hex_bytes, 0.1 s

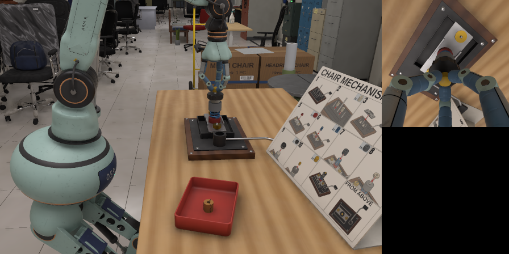R 81 290 1027, 0 100 1, 98 0 19, 12, tips 0 -14 146, 12 6 146, -13 7 146. Base. Camera 1304, 0 39 92, 100 0 0

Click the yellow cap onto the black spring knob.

7FE7FD816800800800FFE800800800800800800800800800800800800
